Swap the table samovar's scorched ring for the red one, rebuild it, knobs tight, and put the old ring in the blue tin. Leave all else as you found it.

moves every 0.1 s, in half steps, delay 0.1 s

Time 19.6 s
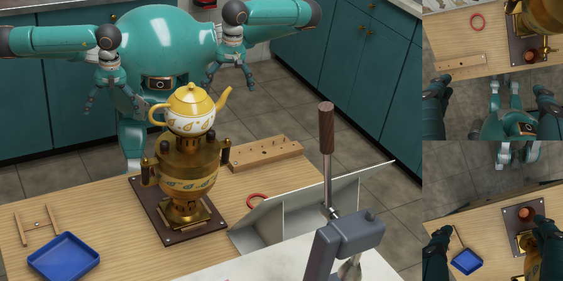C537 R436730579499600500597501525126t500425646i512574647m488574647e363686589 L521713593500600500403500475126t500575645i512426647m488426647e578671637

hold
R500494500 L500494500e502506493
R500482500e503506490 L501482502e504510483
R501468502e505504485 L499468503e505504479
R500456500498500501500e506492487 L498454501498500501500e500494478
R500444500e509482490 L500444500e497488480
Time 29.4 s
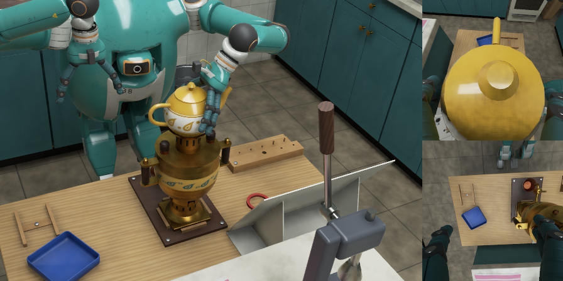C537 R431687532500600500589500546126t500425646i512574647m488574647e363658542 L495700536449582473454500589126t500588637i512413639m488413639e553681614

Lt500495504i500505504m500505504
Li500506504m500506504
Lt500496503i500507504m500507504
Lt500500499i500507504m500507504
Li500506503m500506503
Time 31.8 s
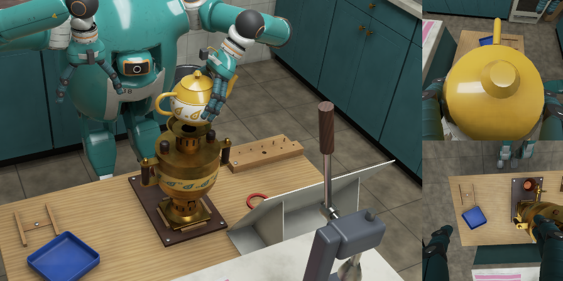C537 R431687532500600500589500546126t500425646i512574647m488574647e363658542 L500692539451582471450501587125t500575644i512434647m488433647e555677617

L599498553500480500500e549500584
L596498552500480500500t500476507i500530503m500529503e542498585
L596498552500478500500e537494587
L598506551503478501500
L598506551500480500500
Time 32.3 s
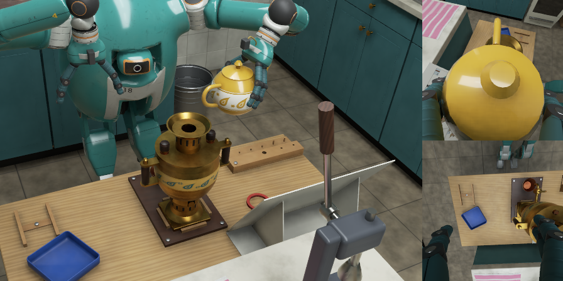C537 R431687532500600500589500546126t500425646i512574647m488574647e363658542 L527691553457582461434501575125t500575644i512434647m488433647e568677639

R504500500 L594522550500482500500t500477507m500530504
R524504502e518492497 L588536548500484500500
R548506503e539480496 L583550544502488499500
R572508505e556472496 L576566538502490499500
R588510506e573474494 L571576535500492500500
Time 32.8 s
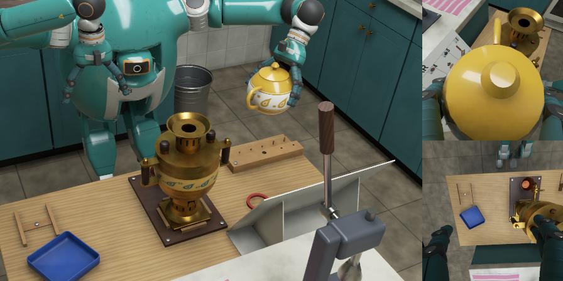C537 R435687532500600500589500546126t500425646i512574647m488574647e367656542 L550697564464582455423501564125t500575644i512434647m488433647e573679661

R596510505 L566582535500494500500t500478507i500530503
R596512505 L561584533502496499500
R596514505 L561586531502494499500
R595512507 L561584531499494498500
R595512507 L559584533499494498500e499512526
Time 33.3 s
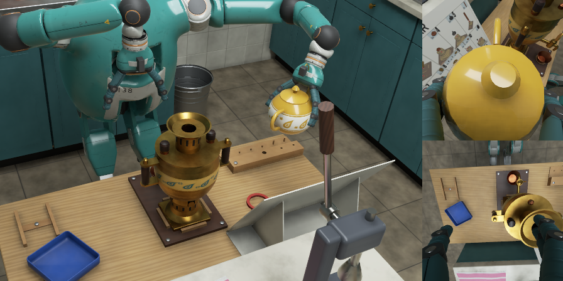C537 R462690534499600500589501546126t500425646i512574647m488574647e390653540 L570722575466582454419500559126t500576644i512434647m488433647e574683674

R596512507 L559586531500494500500e499516520
R594512505 L550592526500496500500t500479506i500530503m500530503e500528511
R589510505 L539598519500496500500e501536502
R572508505 L524604512e500542496
R550506503499500498500 L511604507
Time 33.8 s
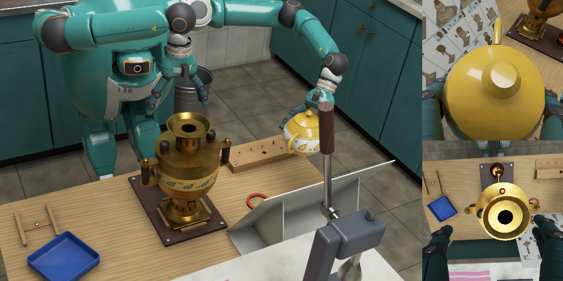C537 R488694535499600500589501546126t500425646i512574647m488574647e416654544 L584748582468582452417500555125t500576643i512435647m488434647e574690678

R524504502 L503604503
L501600502
L500582500
L500558500
L500538500
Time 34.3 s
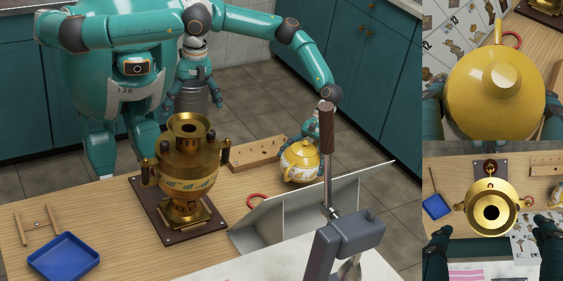C537 R494695536500600500589500546126t500425646i512574647m488574647e423655547 L586775583468582452417500555125t500576643i512435647m488434647e573704674

L501530502
R500500500
L501504502
hold
hold
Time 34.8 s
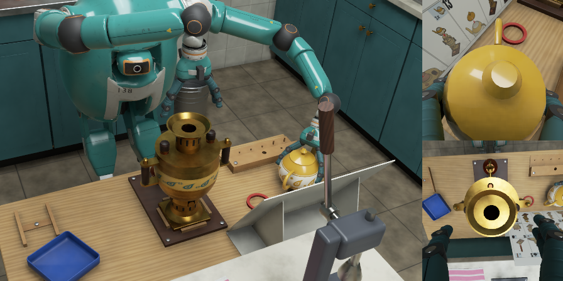C537 R494694536500600500589500546126t500425646i512574647m488574647e423655547 L586781583468582452417500555125t500577643i512435647m488434647e572708673

R496520501 Lt500485506i500522503m500522503
R495542504e484516487 Lt500495502i500507502m500507502
R495554504e482518485 Lt500501500i500499500m500499500
R497554503 Lt500501500i500498500m500498500
R498552501 Lt500502500i500497500m500497500
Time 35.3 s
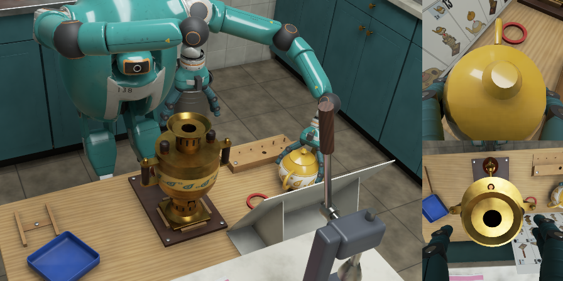C537 R493704537500600500589500546126t500425646i512574647m488574647e420657545 L586781583469582452417500555126t500580642i512433647m488433647e572708673

R500538500 Lt500502500i500497501m500497501
R500522500 Lt500506496i500486495m500486495
R500508500 Lt500511493i500479490m500479490
Lt500511492i500480488m500483490
Lt500504497i500491494m500492495
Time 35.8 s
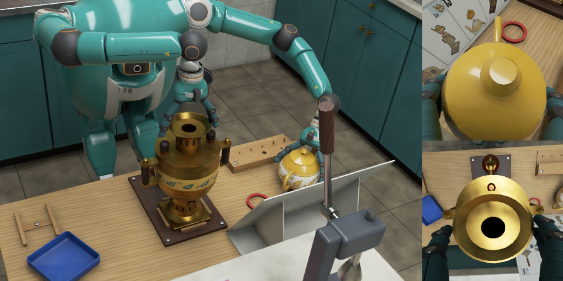C537 R493711537500600500589500546126t500425646i512574647m488574647e419662543 L586782583469582452417500555126t500589637i512417642m488416641e572708673

Lt500498501i500499499m500499499
Lt500496503m500501501
Rt500503500i500497500m500497500 L501496502
Rt500505500i500495500m500495500 L507476512m500501500
L515450524
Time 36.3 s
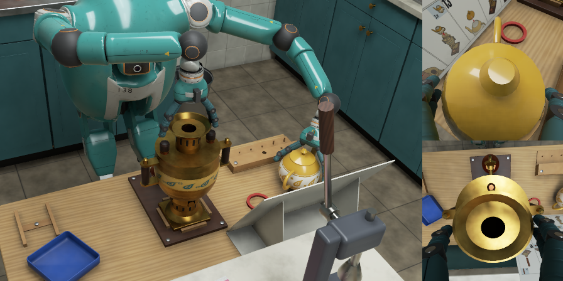C537 R493711537500600500589500546126t500427646i512572647m488572647e419662543 L586781584468582452417500555126t500589637i512412638m488412639e572708673

Rt500504500i500496500m500496500 L523426534
Rt500504500i500496500m500496500 L526410541500498500500
Ri500496500m500496500 L516402537502492499500
Rt500503500i500496500m500496500 L498402524506486500500
Rt500503500i500496500m500496500 L478414504510476498500
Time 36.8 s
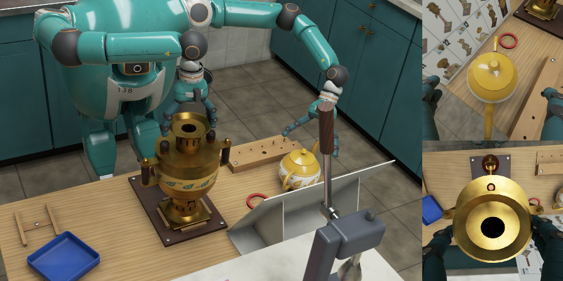C537 R493711537500600500589500546115t500433646i512565647m488565647e419662543 L591759592472583452414501551126t500588637i512413638m488413638e573694683

Rt500498500i500496500m500496500 L461432487514470497500
Ri500496500m500500499 L450448476516466496500
Rt500509502i500495501m500495501 L446456471516466496500
Rt500523503i500488502m500487502 L445458467514466497500
Rt500533502i500478502m500477502 L445460467514466497500
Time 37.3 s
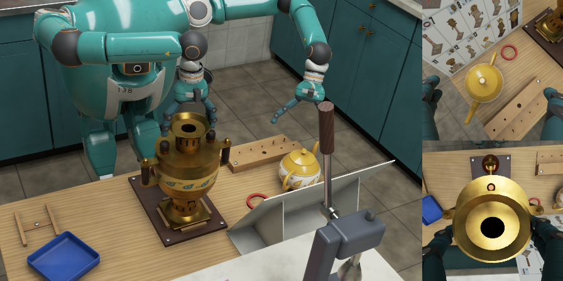C537 R493711537500600500589500546110t500434646i512561647m488562647e419662543 L579742588489589457403499524126t500588637i512413638m488413638e572679686

Ri500476502m500477502 L456466474512472498500
Rt500530500i500473501m500474501 L470474481508478499500
L484486491504488500500
L494494496502496499500
L497500499
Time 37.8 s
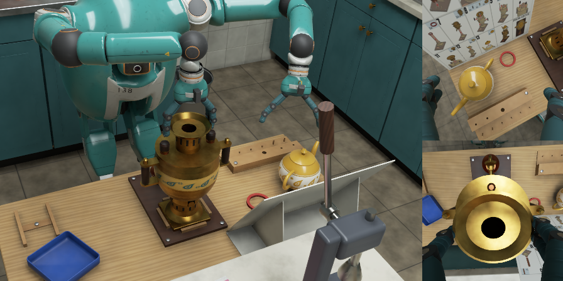C537 R493711537500600500589500546105t500437645i512559647m488559647e419662543 L571735583499593462400500504126t500588637i512413638m488413638e573680679

Ri500476502m500477502
hold
hold
R500470500 L492496496503492501500t500492505i500509505m500507504
R500442500 L483490489505482502500t500488508i500513508m500511507
R501432502 L475484484506472504500t500488507i500513507
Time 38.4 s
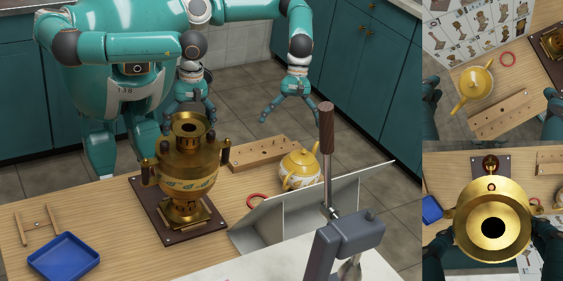C537 R493709536500600500589500546106t500437645i512559647m488559647e419661543 L570735582499593463400500502126t500587638i512414639m488414639e573681678

R494442500 L471482481508466505500t500489505i500511505m500509506e504504458
R472460493e474478499 L468480478508464505500t500490502i500512502m500510503
R444482487e442488483 L467480476508464505500i500512501m500511502
R416500482e415498472 L466480478510464505500i500512500m500512500
R398510478e397504470 L466480478510464505500t500497500i500511500m500511500
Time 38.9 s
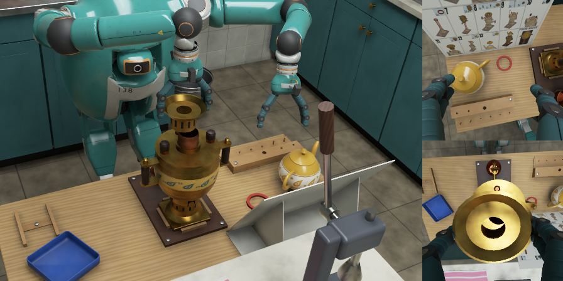C537 R487696535500600500589500546106t500437645i512559647m488559647e415655544 L563731577505595470404496472121t500570646i512433647m488430647e574682667

R392514479e395508475 L466482478509464507500t500491500i500511500m500511500
R394512480e396512484 L468480478508464505500t500491500i500511500m500512500
R396524479e397512492 L469480480510464505500t500491500i500511500m500512500
R402540479 L469482480510464505500t500492500i500511500m500511500
R416560482 L470482477508464505500t500492500i500512500m500512500
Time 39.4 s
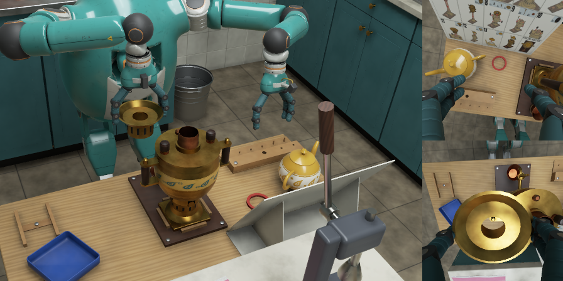C537 R459701530501600500589500546106t500437645i512559647m488559647e386657538 L554725572509598481420496441094t500560646i512450647m488448647e572683652

R434580484 L470484477508464505500t500492500i500512500m500512500
R451594488 L471488479508464505500t500491500i500512500m500512500
R466600494 L471490479508464504500t500490500i500506500m500512500e482486453
R473606495e471538498 L469490480508464504500t500490500i500505500m500505500e480476458
R474606493e476536498 L469490480507464506500t500490500i500504500m500505500e479470461
